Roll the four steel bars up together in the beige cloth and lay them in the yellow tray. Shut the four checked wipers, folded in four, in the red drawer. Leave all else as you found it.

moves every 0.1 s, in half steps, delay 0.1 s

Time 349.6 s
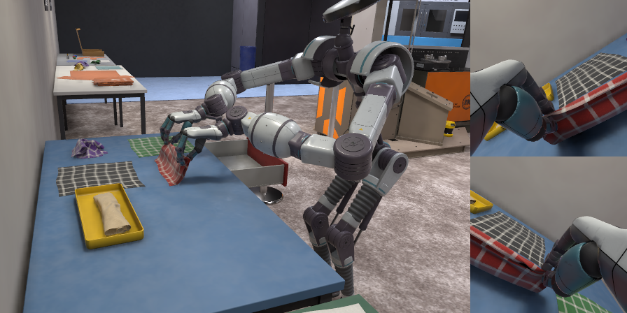C520 R439634648455588484418452468000t521551652i528569654m506565653e504590780 L458634594456588481582548532000t521455654i529437655m504442653e595607541

R519520507 L518518505498500505500e516508497
R516520506498500505500 L516518506498500505500e517512499
R514520507498500505500 L516522506498500505500e515516499
R512520506498500505500 L513520505498500505500e515516499
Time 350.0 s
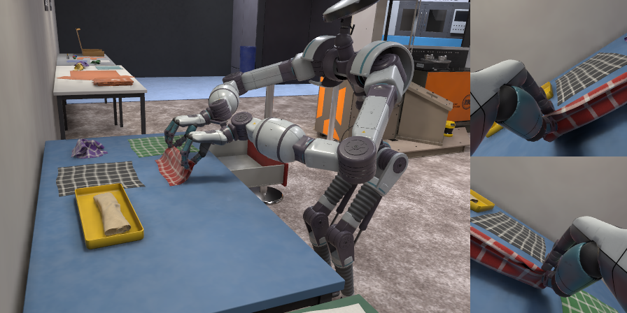C520 R443639649452586483420449469000t521551652i528569654m506565653e506593782 L462638595453586480580551531000t521455654i529437655m504442653e599609541

R512522506498500505500 L513520505498500505500e516516501
R512520506499500507500 L513520505496500506500e515514504
R513520505499500507500 L512520503496500506500e514514502
R511518504498500505500 L510520502498500505500e512514503
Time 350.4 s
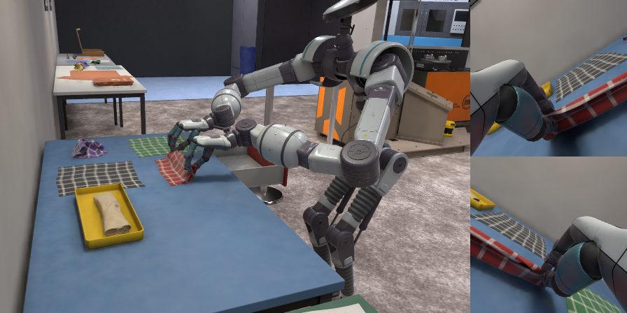C520 R445643650448583482423444469000t521551652i528569654m506565653e508596783 L464642596449583478578555530000t521455654i529437655m504442653e602613541

R508520503497500504500 L508520503498500505500e511514504
R504516505498500505500 L505516502
R506516504 L507516501499500503500
R504510503499500503500 L504508500499500503500
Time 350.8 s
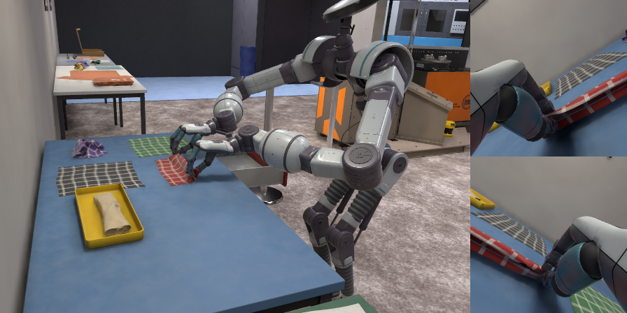C520 R447647651445581480424442470000t521551652i528569654m506565653e510599784 L466646597447581478576558529000t521455654i529437655m504442653e604615542

hold
R500500500
hold
Rt504526489 Lt504467486i499523489m502507496
Rt503516493i501487494m501498498 Lt503477491i500514494m501500498
